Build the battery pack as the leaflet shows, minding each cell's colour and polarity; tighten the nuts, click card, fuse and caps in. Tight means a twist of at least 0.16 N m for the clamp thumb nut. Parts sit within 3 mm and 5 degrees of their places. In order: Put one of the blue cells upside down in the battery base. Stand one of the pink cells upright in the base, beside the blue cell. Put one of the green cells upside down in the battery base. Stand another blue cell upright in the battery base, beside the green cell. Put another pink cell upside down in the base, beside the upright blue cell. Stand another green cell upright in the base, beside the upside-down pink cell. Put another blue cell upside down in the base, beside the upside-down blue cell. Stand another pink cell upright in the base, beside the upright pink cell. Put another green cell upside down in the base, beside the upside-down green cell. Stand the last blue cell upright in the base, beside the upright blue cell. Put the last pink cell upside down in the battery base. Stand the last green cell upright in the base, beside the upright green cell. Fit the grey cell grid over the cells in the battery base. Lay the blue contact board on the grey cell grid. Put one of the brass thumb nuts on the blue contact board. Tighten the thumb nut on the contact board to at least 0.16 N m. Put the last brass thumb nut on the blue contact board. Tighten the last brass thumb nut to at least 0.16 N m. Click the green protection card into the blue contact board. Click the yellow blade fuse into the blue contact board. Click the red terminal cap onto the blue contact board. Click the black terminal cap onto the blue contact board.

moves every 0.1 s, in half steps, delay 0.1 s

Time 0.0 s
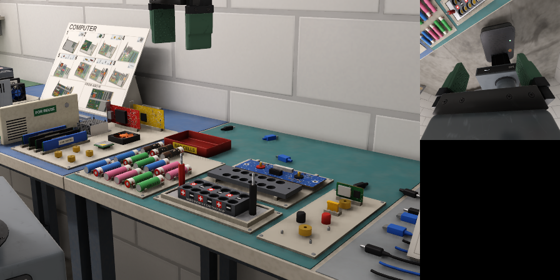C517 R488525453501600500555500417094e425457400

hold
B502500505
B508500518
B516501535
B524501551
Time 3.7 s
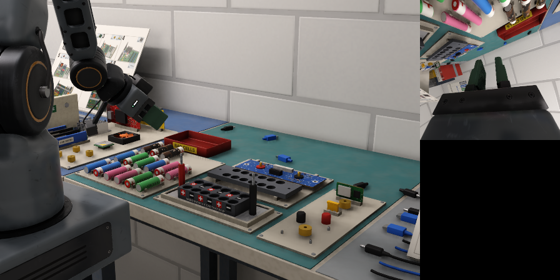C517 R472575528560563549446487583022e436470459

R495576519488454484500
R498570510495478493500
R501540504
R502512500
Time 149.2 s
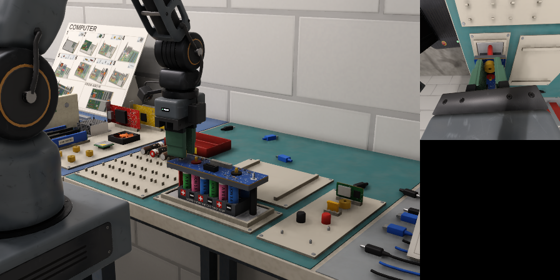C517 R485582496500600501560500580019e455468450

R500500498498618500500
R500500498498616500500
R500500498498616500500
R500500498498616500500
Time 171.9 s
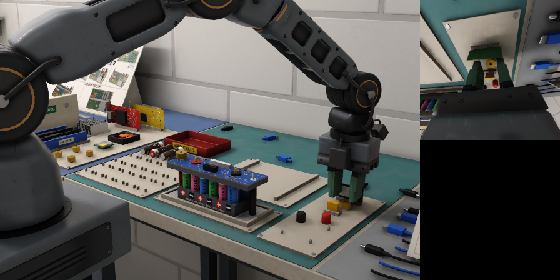C517 R562598477500600500580500440028e497503446

R502516498
R500508498
R500502500500500500472
hold
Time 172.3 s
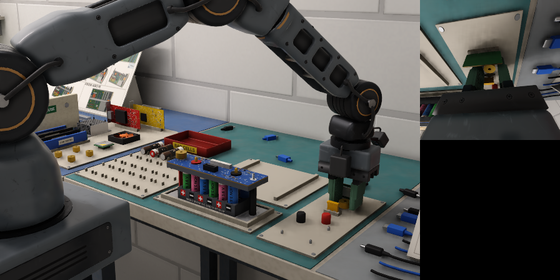C517 R562601477500600500580500440028e498505446

R500500502
hold
hold
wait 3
R498464500500496500500
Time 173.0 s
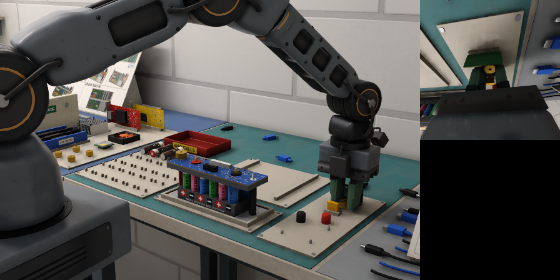C517 R562601477500600500580500440020e498505447

R494432499500488500500
R480424499500460500500
R464436500500428500500
R456448499500412502500
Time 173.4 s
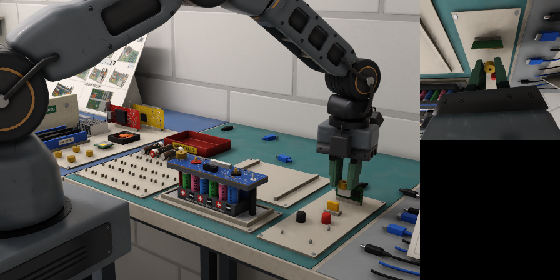C517 R560589477501600500588500452020e494497445

R452458494500408502500
R448466494502406500500
R446468494502406500500
R445470489500406502500
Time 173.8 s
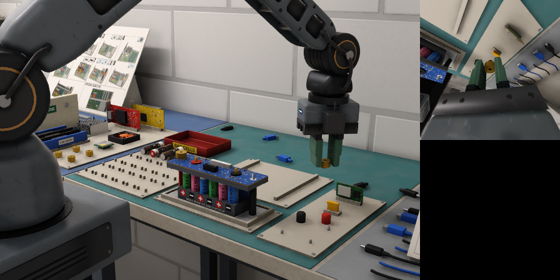C517 R549580476500600500598499519020e486485443

R445472487500406502500
R443474487500406500500
R439474486500406500500
R440476482500406500500
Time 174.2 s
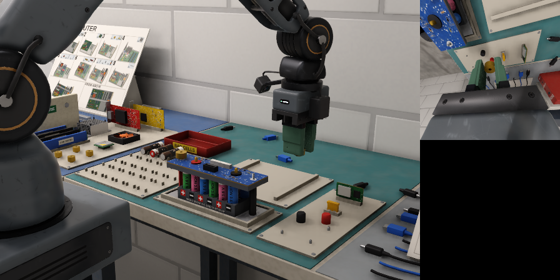C517 R537573474500600500561500579020e477475440

R440480480500406502500
R438496480500408502500
R442514481500416502500
R464536486502446500500
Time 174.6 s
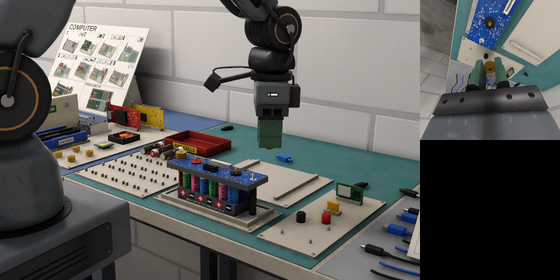C517 R523570470500600500495500600020e467468436

R487550494502478500500
R498536500500494500500
R500512500
hold
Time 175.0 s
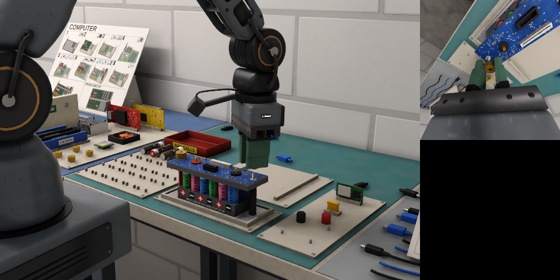C517 R519578468500600500469500595020e468468437

hold
hold
R500500500
R500502500
R498504498500502500500
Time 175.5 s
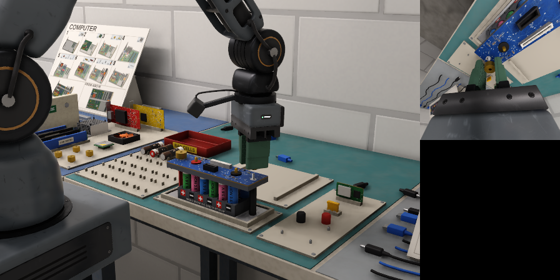C517 R518578468500600500470500595020e468468437

R499504496
hold
R500506498
R500510500
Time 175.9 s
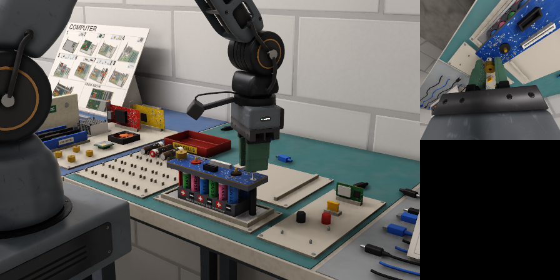C517 R518579467500600500470500596020e468469437

R500510500
hold
hold
hold
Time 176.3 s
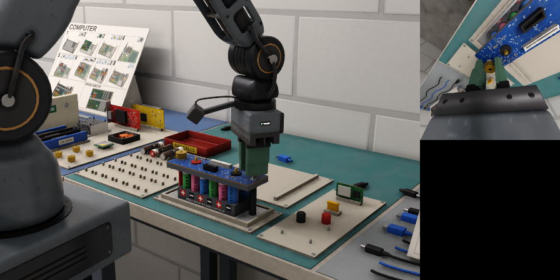C517 R518581467500600500470500596020e469469437

R500504500
R500506500500508500500
R500504500500550500500
R500502500500594500500
R500500500498612500500
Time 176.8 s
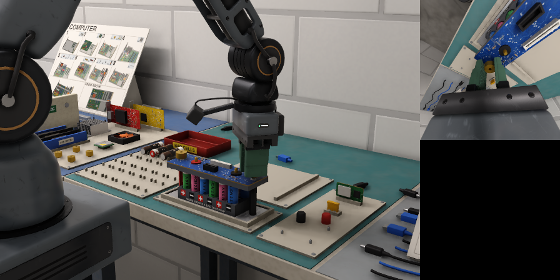C517 R518582467500600500486500599019e469470438

R500500500498616500500
R500500500498618500500
R500500500498618502500
R500500500498616502500
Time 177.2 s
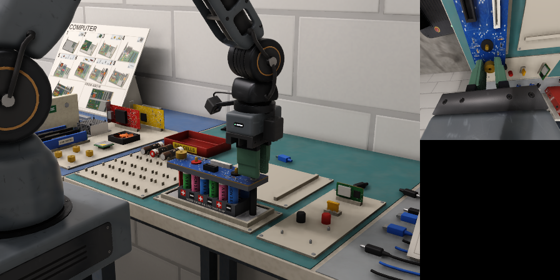C517 R518582468501600500567499574019e470470438

R500500500498616502500
R500500500498618502500
R500500500498618500500
R500500500498616500500
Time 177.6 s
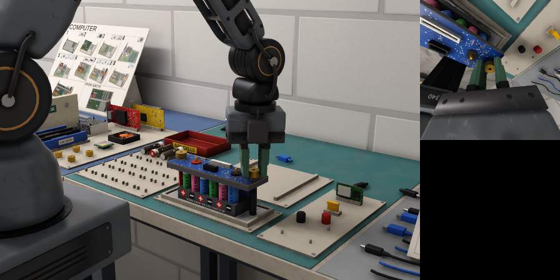C517 R518582468500600500600500495019e470470438

R500500500498618500500
R500500500498618500500
R500500500498616500500
R500500500498618500500
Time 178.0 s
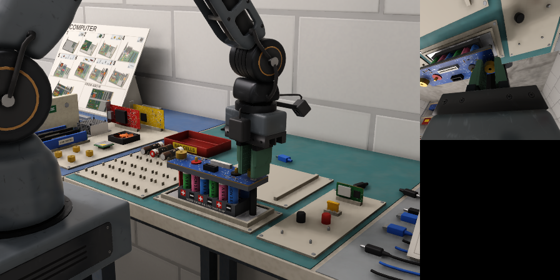C517 R519582468500600500559500419019e470470438

R500500500498618500500
R500500500498616500500
R500500500496616499500
R500500500496618499500
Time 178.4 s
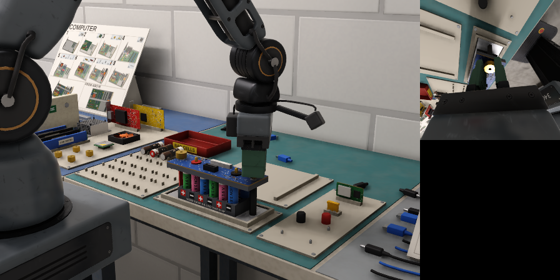C517 R519582467499600501474500403019e470470438

R500500500498618500500
R500500500498618500500
R500500500498618500500
R500500500498618500500
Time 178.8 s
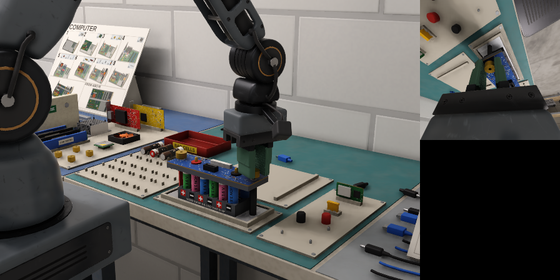C517 R519582467500600500409500460019e470470438

R500500500498616500500
R500500500498616500500
R500500500498610500500
R500500500498568500500
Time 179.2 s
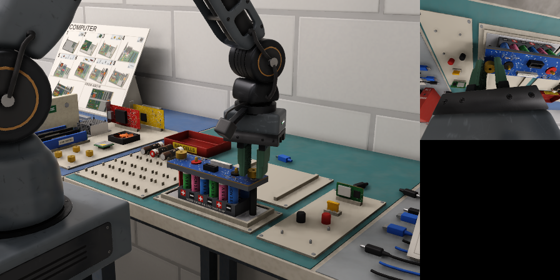C517 R518582467500600500411500545019e470470438

R500500500498524500500
hold
hold
R500500500500498500510
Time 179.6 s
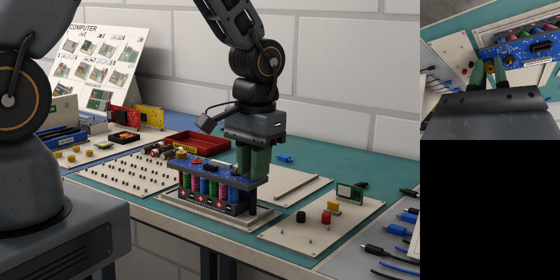C517 R518582467500600500429500570019e470470438

R500500500500486500509
R500500500500446500500
R500500500500406500500
R500500500500388500500
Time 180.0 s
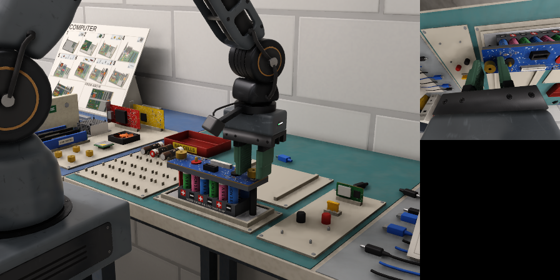C517 R518582467500600500412500548029e470470438

R500500500502384500500
R502500500502384500500
R502500500500384500500
R500500500500384500500
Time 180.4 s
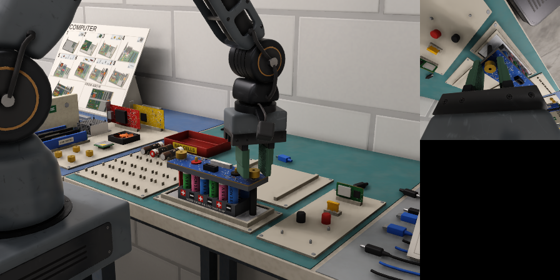C517 R519582467500600500407500463028e470470438

R500500500502384500500
R500500500502384502500
R500500500500384502500
R500500500500384500500
